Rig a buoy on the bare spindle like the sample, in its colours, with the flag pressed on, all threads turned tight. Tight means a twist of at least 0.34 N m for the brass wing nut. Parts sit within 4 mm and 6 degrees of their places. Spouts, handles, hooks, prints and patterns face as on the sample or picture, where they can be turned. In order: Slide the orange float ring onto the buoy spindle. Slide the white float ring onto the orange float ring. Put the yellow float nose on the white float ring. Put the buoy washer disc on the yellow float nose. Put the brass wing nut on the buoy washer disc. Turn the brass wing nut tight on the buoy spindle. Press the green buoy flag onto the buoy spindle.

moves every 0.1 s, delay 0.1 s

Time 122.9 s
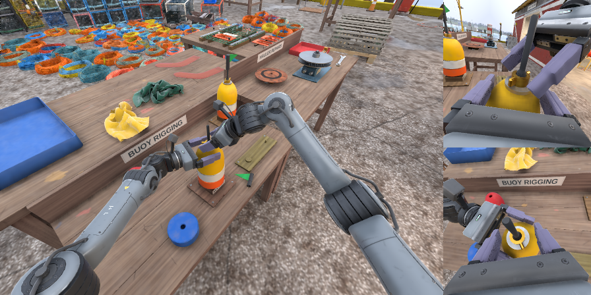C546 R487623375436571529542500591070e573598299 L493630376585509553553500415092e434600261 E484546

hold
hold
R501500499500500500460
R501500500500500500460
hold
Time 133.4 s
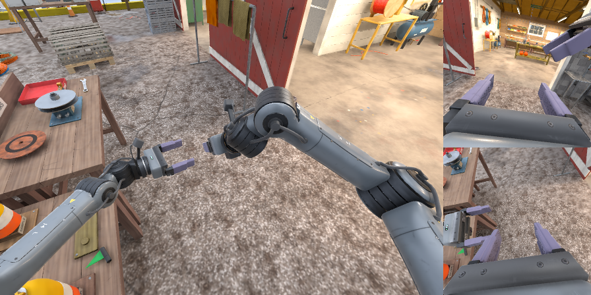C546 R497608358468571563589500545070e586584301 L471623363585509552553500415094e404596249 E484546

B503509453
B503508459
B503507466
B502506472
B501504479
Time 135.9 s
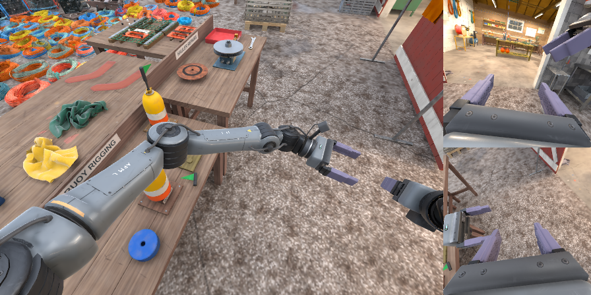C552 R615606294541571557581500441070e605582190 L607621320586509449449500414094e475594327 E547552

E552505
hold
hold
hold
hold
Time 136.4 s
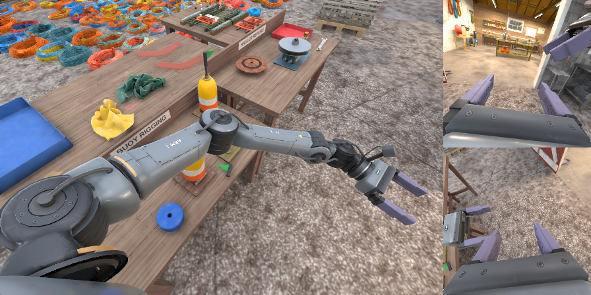C553 R627605266554571546564500424070e592581167 L625620293571509430430500429094e498593331 E560553

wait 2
L495502505499498502460
L489505512499496505460
L481509521498493509460
L474511528497490512500
L468513533497488514460
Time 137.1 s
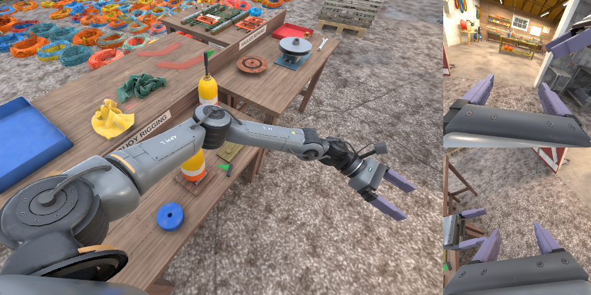C553 R627605266554571546564500424070e592581167 L621622298574513435435493424092e492593337 E560553

L466514535496488515465
L466515536496488515500
L465516536496487516500
L465516536496487516500
L465517535496488516500
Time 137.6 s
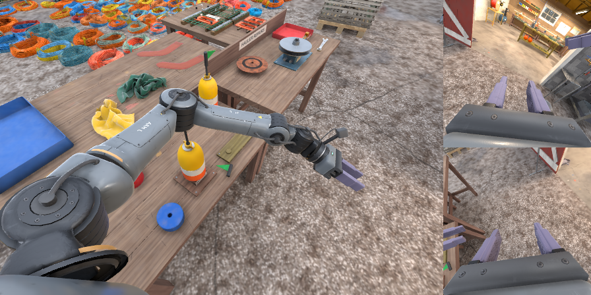C553 R627605266554571546564500424070e592581167 L601630317582531452460472413042e469589348 E560553

L465518535496487516500
L464519534496487516500
L463521533496487516500
L463523532496486517500
L464525530495486517500e483489503
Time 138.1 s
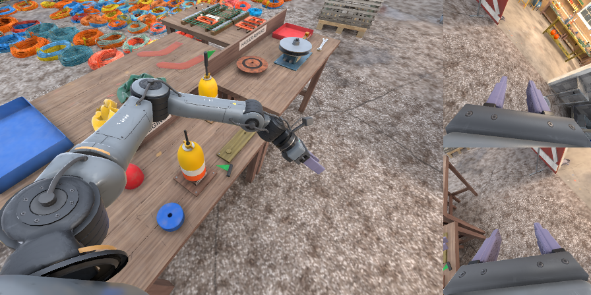C553 R627605266554571546564500424070e592581167 L581641336579553470494457410042e452585352 E560553

L463526529495486517500e485491502
L462528528496487518500
L463530526496487518500
L464532524496486518500
L464534522496486517500
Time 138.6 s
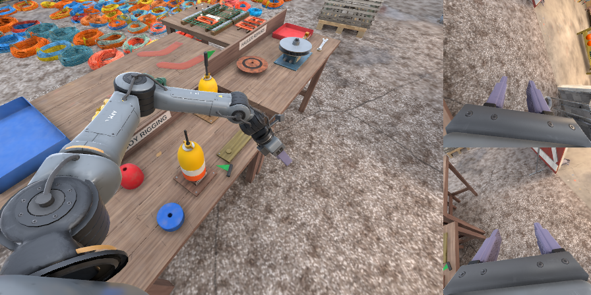C553 R627605266554571546564500424070e592581167 L560656352564575483533453418042e444582353 E560553

L464536520495486517500
L464537518495486518500
L465538515496486518500
L466540513496486517500
L466541512496486517500
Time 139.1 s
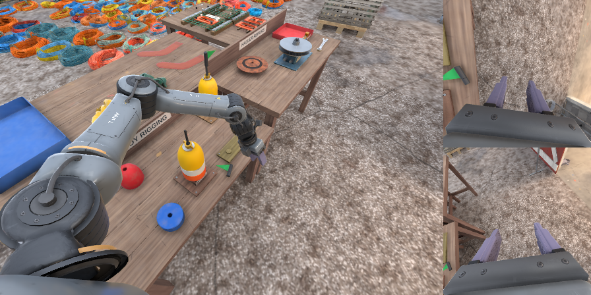C553 R627605266554571546564500423070e592581167 L539676362539591489568464436042e445584353 E560553

L466540511496487517500
L467539511496487517500
L467539511495486517500
L468537510496487516500
L472533509497489514500
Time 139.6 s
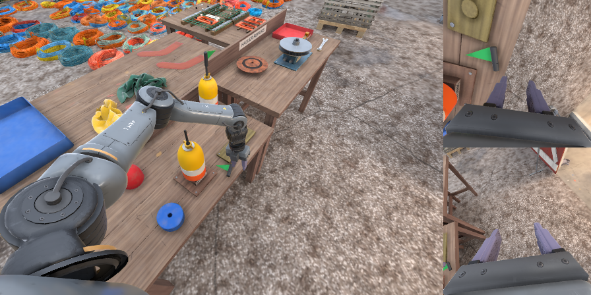C553 R627605266554571546564500423070e592581167 L520699369511599487591485460042e456592350 E560553

L479524506497492511500
L487514504498495507500
L494507503
L498502501501499501500
hold
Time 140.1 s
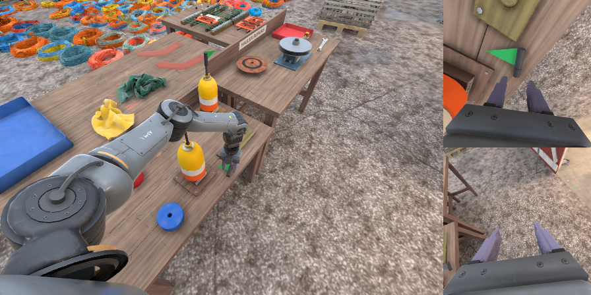C553 R627605266554571546564500423070e592581167 L510711372496598482596499473042e466599346 E560553

L501500500500500500500
hold
hold
L499505500
L499512500
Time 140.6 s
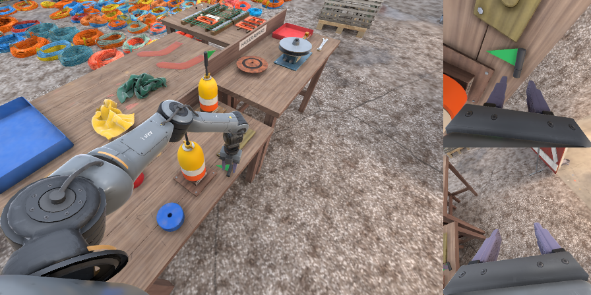C553 R627605266554571546564500424070e592581167 L510711372495598483597500474042e466599346 E560553

L500519499
L500522499
L500519500
L500514500
L500510500
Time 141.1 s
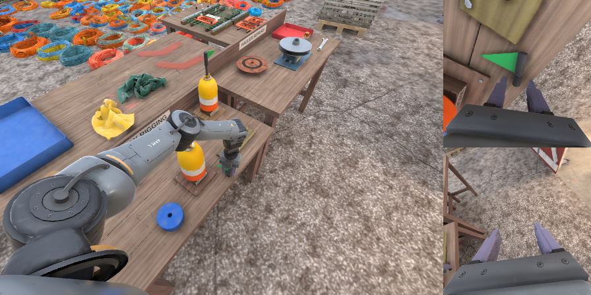C553 R627605266554571546564500423070e592581167 L510720371495598483596500474042e472606342 E560553

L500508500
hold
hold
L500500501500500500460
L500500501500500500460
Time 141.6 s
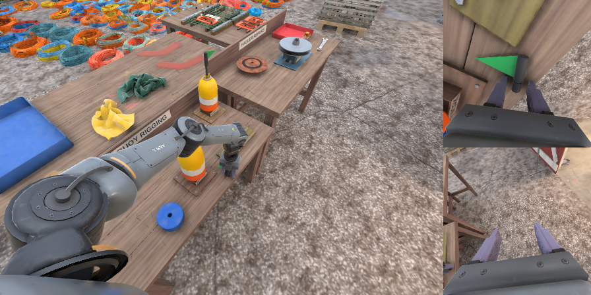C553 R627605266554571546564500424070e592581167 L510723371495598483597500474042e474608339 E560553

L500500500500501500460
hold
L500500500500500500463
hold
hold
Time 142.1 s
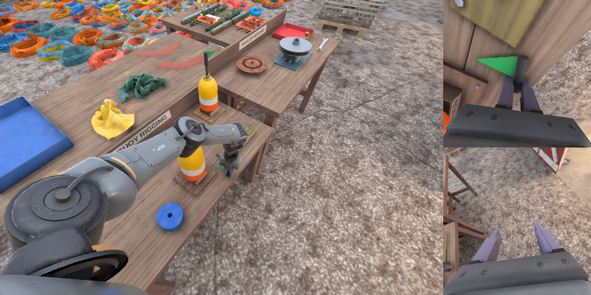C553 R627605266554571546564500424070e592581167 L510723372495598483596500473019e475608339 E560553

hold
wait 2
L500493500
L500484500
L499474501
L499467500500500499500
